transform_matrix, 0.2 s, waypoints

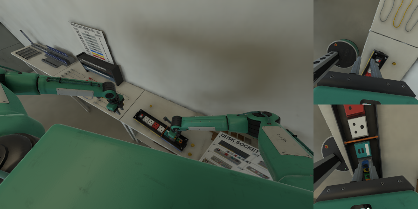R 410 -36 67, -1 -1 -100, 93 -36 -1, 20. L 429 356 234, 0 -1 -100, 99 -13 0, 29. Base. Head 14 55. Camera 125 20 856, 55 14 -82, 24 -97 0
right matrix: 0.362 0.932 -0.011 0.410 0.932 -0.362 -0.006 -0.036 -0.009 -0.008 -1.000 0.067; gripper: 0.020
left matrix: 0.128 0.992 -0.002 0.429 0.992 -0.128 -0.006 0.356 -0.006 -0.002 -1.000 0.234; gripper: 0.029
base: 0.000 0.000 0.000
head: 0.246 0.962

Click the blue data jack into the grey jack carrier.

right matrix: 0.362 0.932 -0.011 0.410 0.932 -0.362 -0.005 -0.037 -0.009 -0.008 -1.000 0.065; gripper: 0.000
left matrix: 0.128 0.992 -0.002 0.429 0.992 -0.128 -0.005 0.356 -0.005 -0.002 -1.000 0.234
